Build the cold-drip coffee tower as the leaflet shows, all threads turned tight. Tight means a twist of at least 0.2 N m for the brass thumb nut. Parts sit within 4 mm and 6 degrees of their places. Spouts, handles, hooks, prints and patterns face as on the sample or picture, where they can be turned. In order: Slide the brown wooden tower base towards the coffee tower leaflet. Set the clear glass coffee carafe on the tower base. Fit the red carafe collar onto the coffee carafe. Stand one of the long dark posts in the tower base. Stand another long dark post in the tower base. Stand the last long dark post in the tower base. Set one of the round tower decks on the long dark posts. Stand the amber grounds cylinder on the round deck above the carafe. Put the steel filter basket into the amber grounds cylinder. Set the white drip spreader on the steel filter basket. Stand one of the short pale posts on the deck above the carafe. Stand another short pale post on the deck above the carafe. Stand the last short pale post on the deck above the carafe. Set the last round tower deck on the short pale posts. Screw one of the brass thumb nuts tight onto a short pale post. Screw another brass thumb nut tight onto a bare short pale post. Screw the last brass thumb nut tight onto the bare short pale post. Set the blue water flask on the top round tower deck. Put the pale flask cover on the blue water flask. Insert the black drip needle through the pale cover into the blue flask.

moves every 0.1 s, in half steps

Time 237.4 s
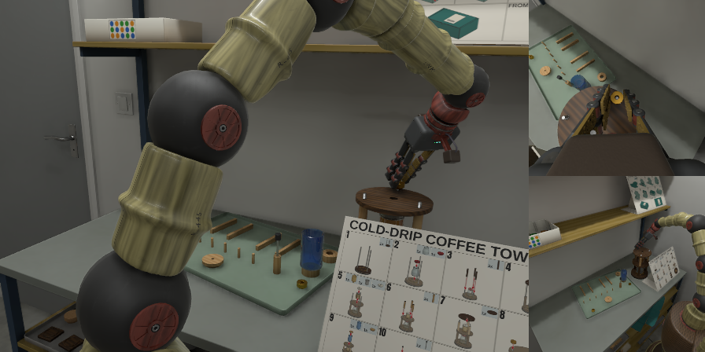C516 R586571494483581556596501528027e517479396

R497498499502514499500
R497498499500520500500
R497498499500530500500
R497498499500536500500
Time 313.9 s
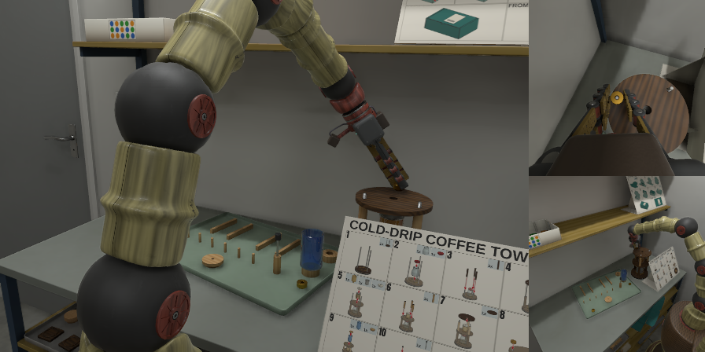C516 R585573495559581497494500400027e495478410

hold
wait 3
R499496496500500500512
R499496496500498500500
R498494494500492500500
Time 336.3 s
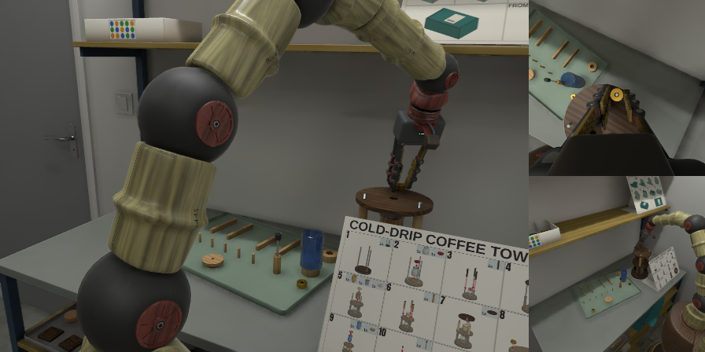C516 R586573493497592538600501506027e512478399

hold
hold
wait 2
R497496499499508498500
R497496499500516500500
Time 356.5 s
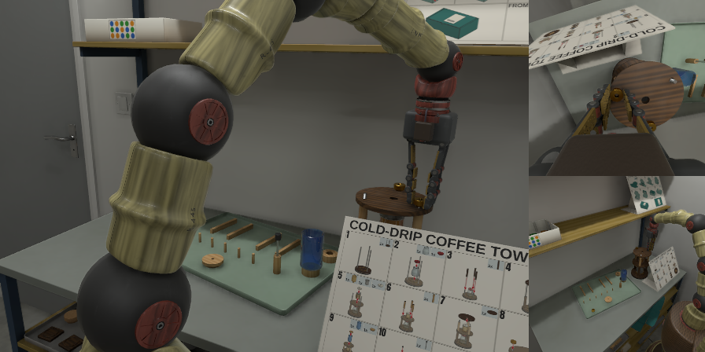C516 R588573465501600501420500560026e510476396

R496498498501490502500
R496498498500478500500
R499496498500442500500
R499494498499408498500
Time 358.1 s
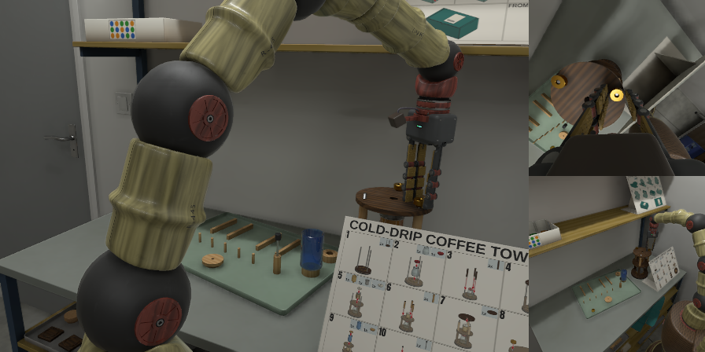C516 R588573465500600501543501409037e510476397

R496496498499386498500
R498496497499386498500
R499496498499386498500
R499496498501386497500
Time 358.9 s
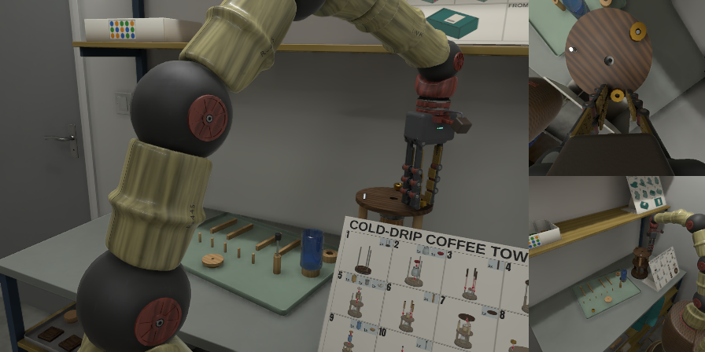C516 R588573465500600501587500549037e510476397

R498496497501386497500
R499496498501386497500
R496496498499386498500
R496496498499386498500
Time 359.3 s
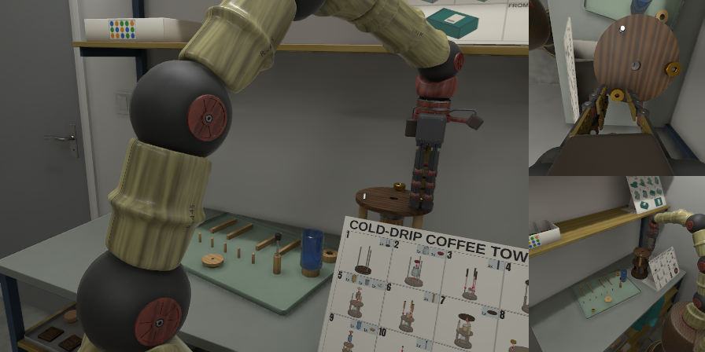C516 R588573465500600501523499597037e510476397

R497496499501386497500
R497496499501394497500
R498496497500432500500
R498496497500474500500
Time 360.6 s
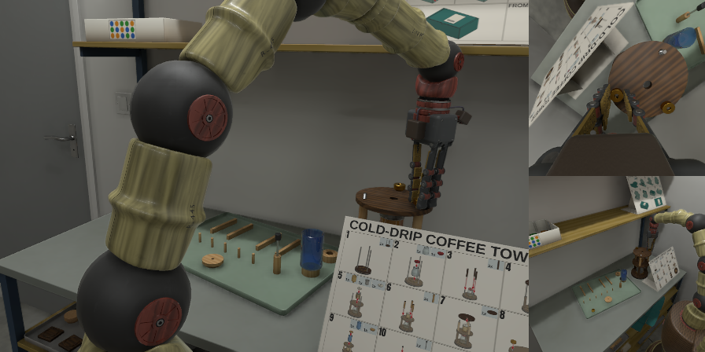C516 R588573465500600501469499595026e510476397

R498496497501610502500
R498496497501614502500
R496496498501616502500
R496496498501616502500
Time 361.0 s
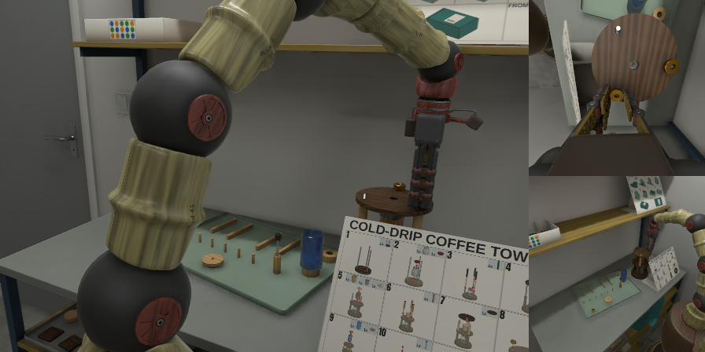C516 R588573465500600501547499588026e510476396

R496496498501616502500
R495496496501614502500
R495496496499614503500
R495496496499616503500
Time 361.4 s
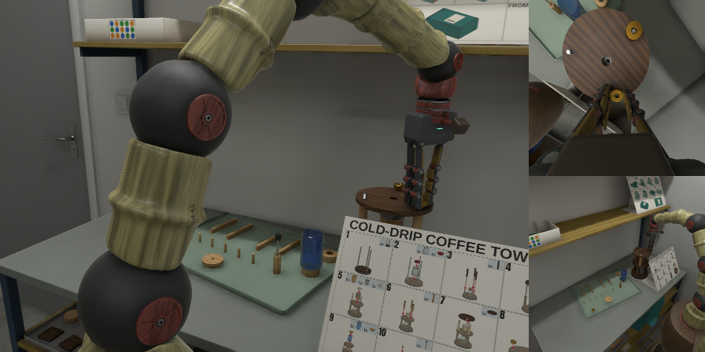C516 R588573465501600501597499525026e510476396

R495496496501616502500
R495496496502614503500
R495496496502614503500
R495496496501616504500
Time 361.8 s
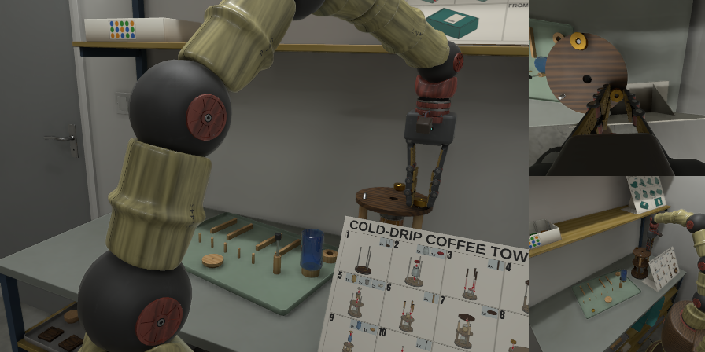C516 R588573465501600501584500446026e510476396

R494496499501616504500
R494496499501616504500
R494496499502614503500
R494496499501614502500
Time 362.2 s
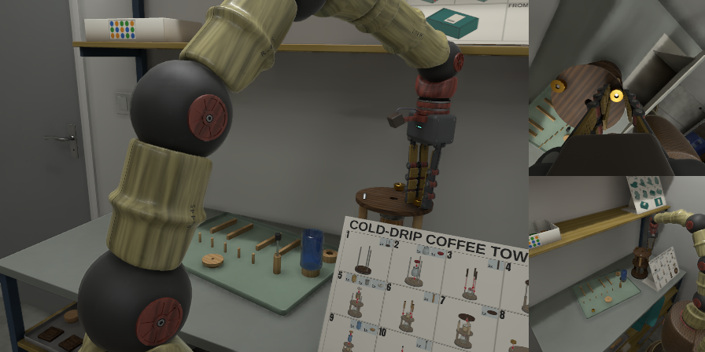C516 R588573465501600500517500401026e510476397

R494496499501616502500
R494496499502616503500
R496496498502614503500
R496496498502614503500
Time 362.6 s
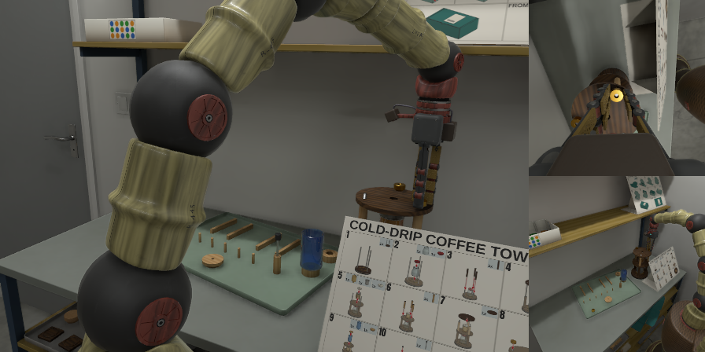C516 R588573465500600500439500421026e510476397

R496496498501616502500
R497496499501616502500
R497496499501614502500
R497496499501614502500
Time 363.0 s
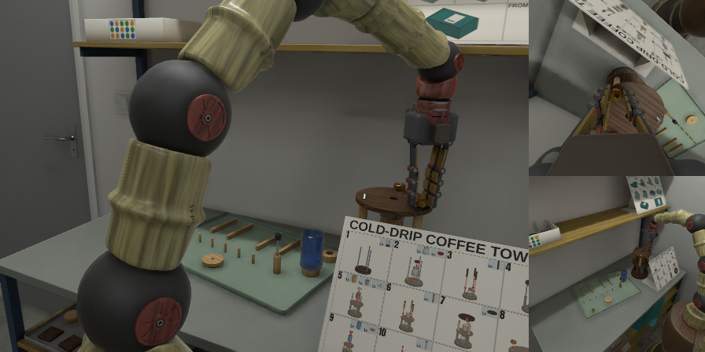C516 R588573465500600501400500491026e510476397

R497496499501616502500
R496496498501608502500
R496496498501570502500
hold
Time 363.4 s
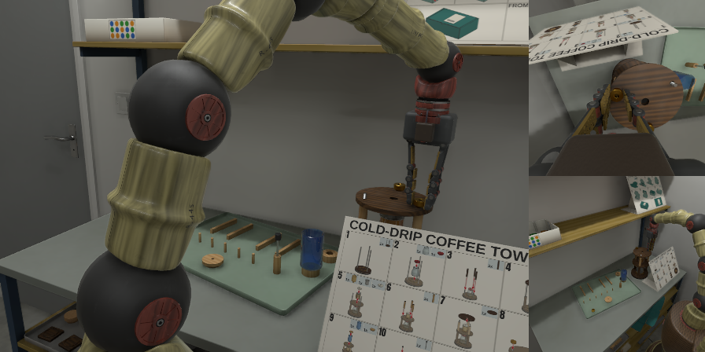C516 R588573465501600501418500558026e510476396

hold
hold
R496496498500500500511
R496496498500498500500
R496496498501490502500
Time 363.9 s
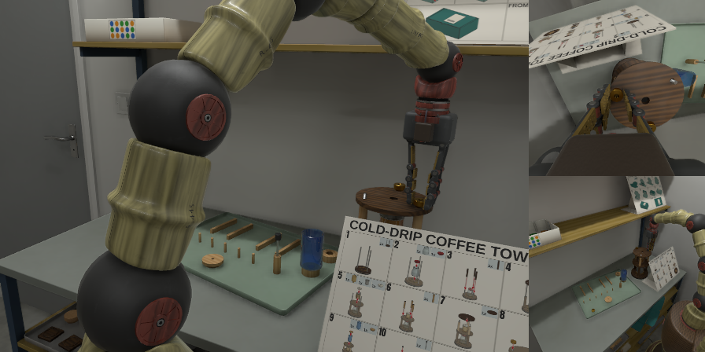C516 R588573465501600501419500558028e510476396

R498496497500478500500
R499496498499442498500
R499496498499408498500
R497496499499390498500
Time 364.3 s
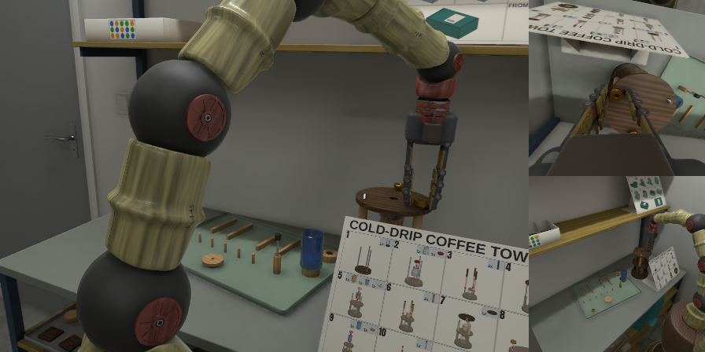C516 R588573465500600501401500514037e510476397

R499496498499386498500
R496496498501386497500
R496496498502386499500
R498494497500386500500
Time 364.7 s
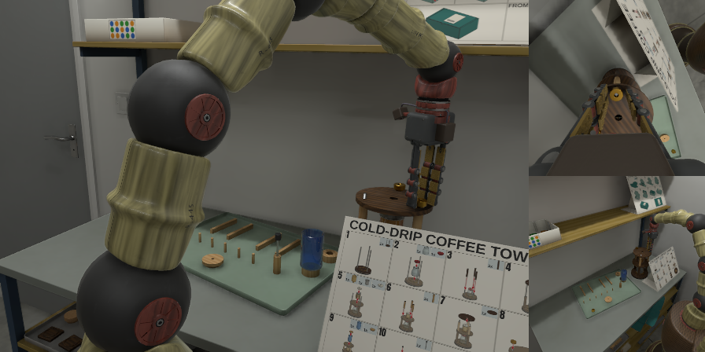C516 R588573465500600501422501437037e510476396

R499496498499386498500
R499498498499386498500
R496496498501386497500
R496496498501386497500
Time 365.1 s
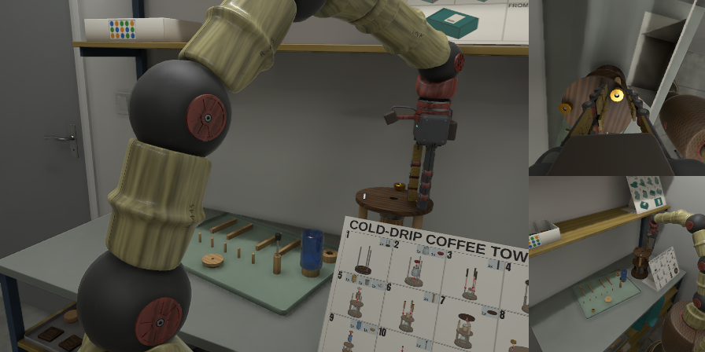C516 R588573465500600501493501400037e510476397

R496494498501386497500
R498496497499386498500
R499496498499386498500
R499498498499386498500
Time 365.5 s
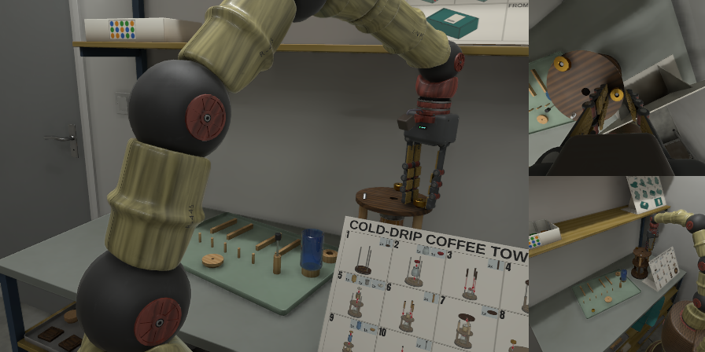C516 R588573465500600501568501427037e510476397

R497496499501386497500
R496496498501386497500
R496496498501386497500
R498496497499386498500
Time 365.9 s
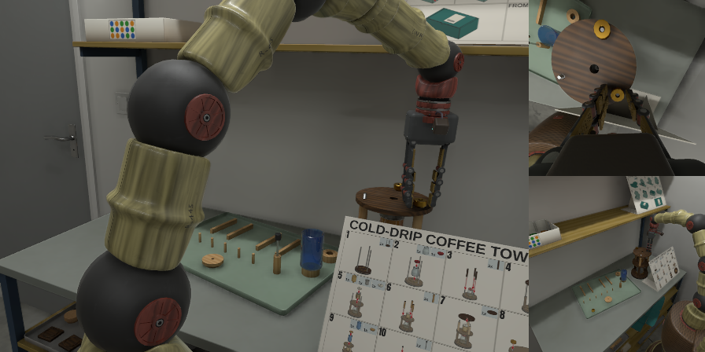C516 R588573465500600501600500500037e510476396

R499496498499386498500
R499496498501386497500
R496496498501386497500
R496496498501386497500
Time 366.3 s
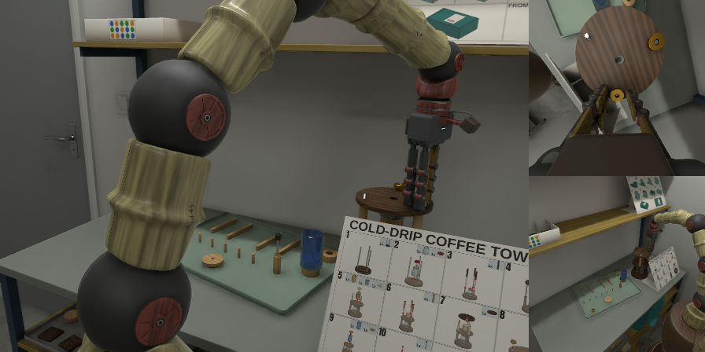C516 R588573465500600501568499573037e510476396

R496496498501386497500
R497496499499386498500
R499496498499386498500
R499496498501386497500
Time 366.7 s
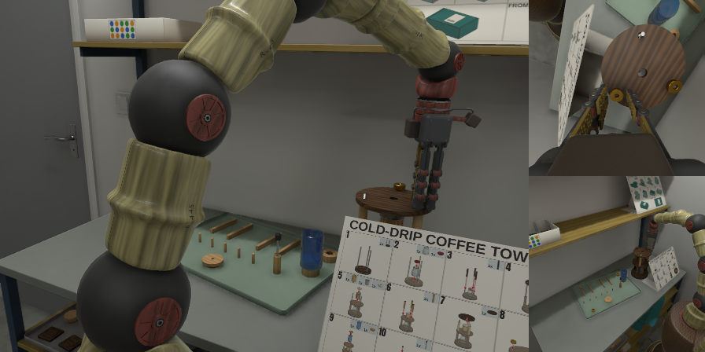C516 R588573465500600501493499600037e510477397

R498496497501392497500
R495496496501430497500
hold
R497496499500496500500
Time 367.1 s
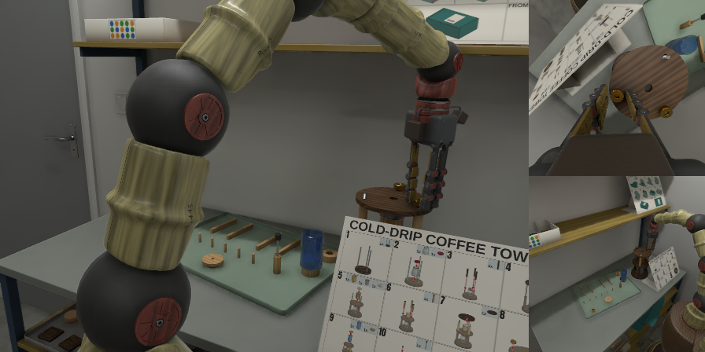C516 R588573465501600501453499588037e510476396

hold
hold
R498498497500502500481
R496496498500504500500
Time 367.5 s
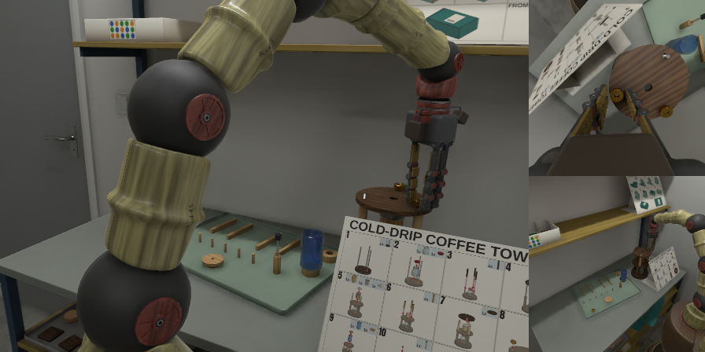C516 R588573465500600501454499589037e510477397

R496496498500506500500
R496496498500514500500
R498496497500552500500
R499496498501590502500
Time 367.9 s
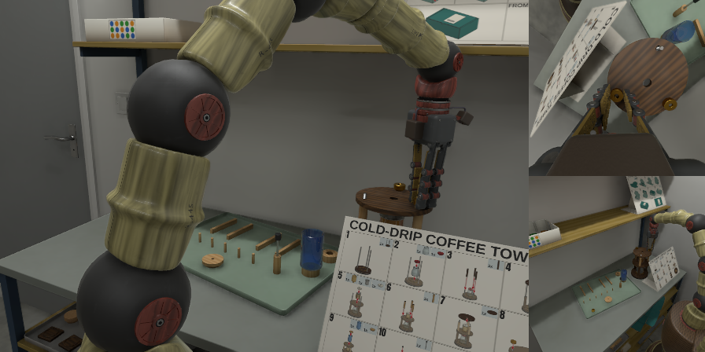C516 R588573465500600501478499598027e510476397

R498496497501610502500
R498496497501614502500
R498496497501616502500
R498496497501616502500
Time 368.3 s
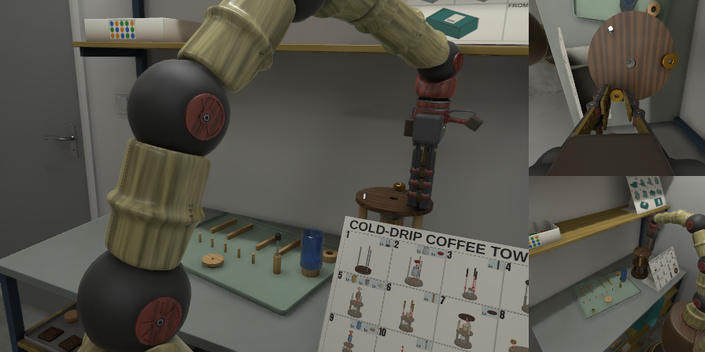C516 R588573465500600501556499583026e510476396

R498496497501614502500
R497496495501614502500
R497498495501616502500
R495498496499616503500
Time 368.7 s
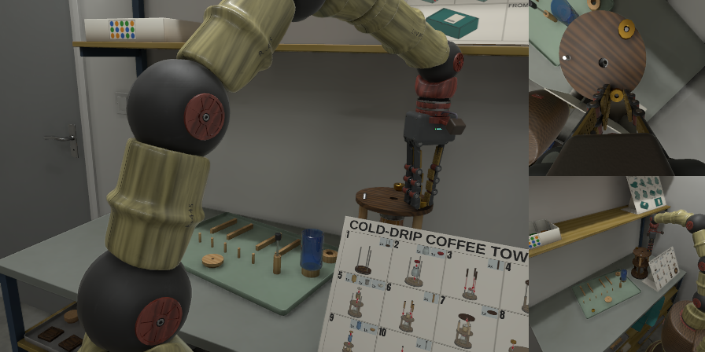C516 R588573465501600501599499515026e510476396

R495498496499614503500
R495498496499614503500
R495496496501616504500
R495496496502616503500
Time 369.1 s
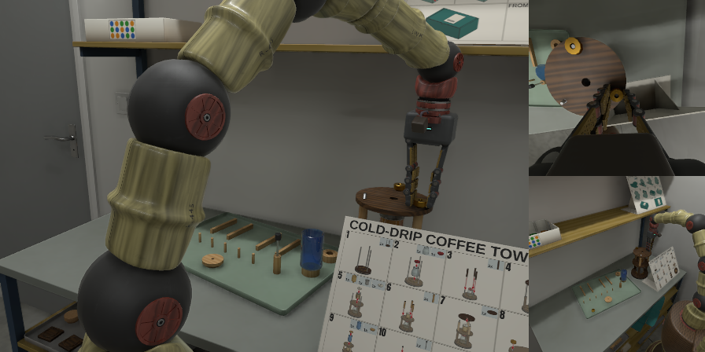C516 R588573465500600501578500437026e510476396

R495496496502616503500
R493496497501614502500
R494496499499614503500
R494496499501614504500
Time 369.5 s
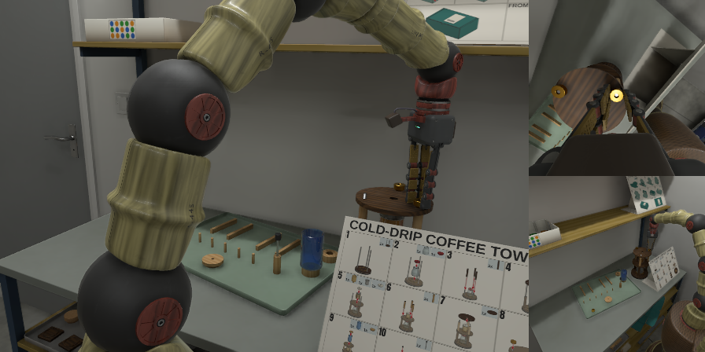C516 R588574465501600500507500400026e510476396

R494496499502616503500
R494496499501616502500
R494496499501616502500
R494496499501614502500
